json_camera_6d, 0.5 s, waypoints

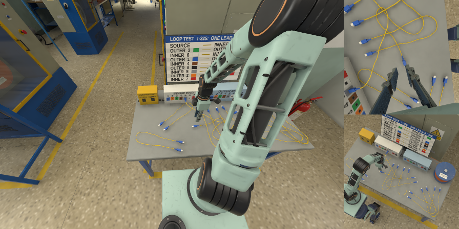R 163 17 750, 0 61 79, 8 79 -60, 27. Base. Camera 701, 0 -61 -79
{"arm": {"position": [0.163, 0.017, 0.750], "rotation": [0.997, -0.059, 0.050, 0.078, 0.793, -0.605], "gripper": 0.027}, "base": [0.000, 0.000, 0.000]}

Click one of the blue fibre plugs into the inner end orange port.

{"arm": {"position": [0.166, 0.024, 0.745], "rotation": [0.991, -0.104, 0.085, 0.135, 0.783, -0.607], "gripper": 0.027}, "base": [0.000, 0.000, 0.000]}
